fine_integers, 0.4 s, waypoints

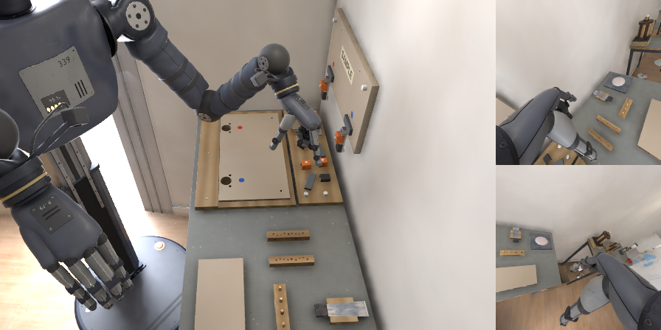R 504 -192 1301, 0 0 -100, 100 0 0, 96, tips 15 -12 123, 21 106 124, 4 106 125, -13 107 122, -28 104 102. L 526 297 1159, 9 -37 -93, -99 -15 -4, 72, tips 15 12 123, 15 -106 124, 6 -43 74, -10 -40 66, -22 -39 60. Base. Camera 847 -263 1783, -44 53 -72, 77 63 -1
50445,-19227,130146,-22219,-22199,9,9600,1494,-1202,12307,2111,10563,12425,395,10632,12533,-1255,10667,12163,-2815,10435,10223,52603,29652,115892,21836,-18851,4632,7174,1512,1230,12299,1547,-10553,12378,596,-4336,7400,-976,-4033,6641,-2155,-3874,6026,0,0,0

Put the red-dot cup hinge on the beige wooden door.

50421,-19248,130145,-22220,-22204,8,9600,1492,-1200,12307,2113,10562,12425,393,10631,12533,-1256,10666,12164,-2816,10434,10224,43239,39308,106409,24680,-15939,4095,7160,1502,1197,12309,1567,-10566,12421,596,-4335,7389,-977,-4038,6622,-2138,-3887,6093,-6,0,0
